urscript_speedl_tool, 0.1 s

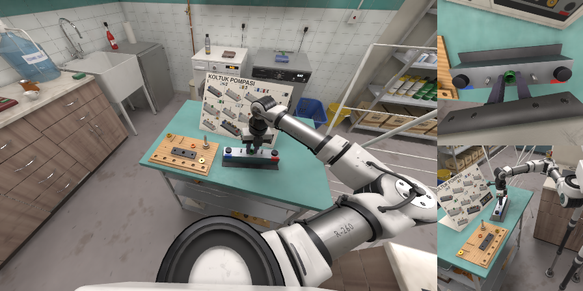R 147 503 412, 0 100 0, 100 0 7, 23. Camera 1456, 0 75 66, 100 0 0

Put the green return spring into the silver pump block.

speedl(in_tool([0.000, 0.000, 0.000, 0.00, 0.00, 0.00]), a=5)
rq_move(254)
